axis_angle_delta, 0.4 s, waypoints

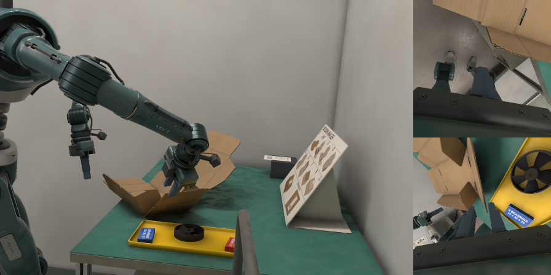R 410 -362 890, -1 62 -79, 7 -78 -62, 25. L 276 58 816, 10 -24 -96, 9 -96 25, 0. Base. Camera -43 -1393 1251, 47 86 -19, 88 -46 6

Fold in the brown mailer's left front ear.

right position: 0.9 3.5 3.9; rotation: -0.97 -0.24 -0.09 15.5
left position: 0.0 0.0 0.0
base: 0.0 0.0 0.0
